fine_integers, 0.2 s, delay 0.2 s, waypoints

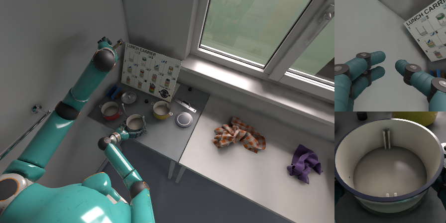R 525 97 33, 82 -21 -53, -25 -97 0, 109, tips 0 -64 146, 12 63 147, -12 61 148. L 665 220 491, 76 48 -44, -6 -63 -78, 13, tips 0 15 146, 12 -14 147, -12 -14 147. Base. Camera 135 -245 997, 51 16 -85, 36 -93 4
52460,9739,3270,26236,-3258,14573,10895,0,-6429,14640,1151,6279,14737,-1152,6071,14770,66489,22009,49056,-21035,5199,-9328,1263,0,1528,14563,1151,-1445,14679,-1152,-1445,14679,0,0,0

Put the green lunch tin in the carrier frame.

52327,9716,3360,26253,-3237,14581,11761,0,-6905,14620,1152,6658,14738,-1151,6603,14770,67932,22869,40581,-21975,4573,-9569,1244,0,1536,14552,1152,-1416,14694,-1151,-1416,14694,2,-10,-1
